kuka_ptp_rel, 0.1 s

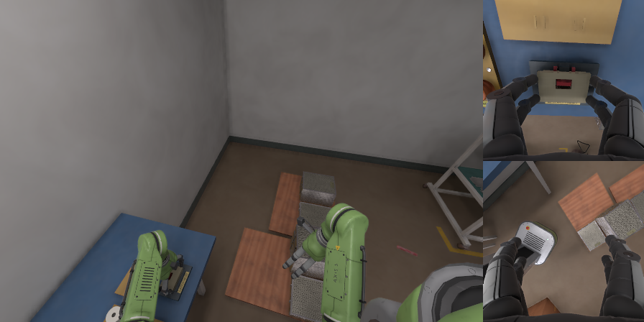R joints 26 -37 58 98 130 153 155, 367 -277 1012, 14 17 -97, 52 -85 -7, 126, tips 18 -74 147, 18 74 147, -18 74 147, -18 -74 147. L joints 0 -24 68 39 150 99 -55, 452 199 845, 0 0 -100, 91 -41 0, 79, tips 18 48 147, 18 -47 147, -18 -48 147, -18 47 147. Torso joints 835. Base. Camera 115 -16 1691, 74 -14 -65, -19 -98 0

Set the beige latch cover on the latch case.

L: PTP_REL {A1 -0.02, A2 0.44, A3 -0.58, A4 -0.23, A5 0.21, A6 -0.48, A7 0.23}
L: GRIP(64.8)
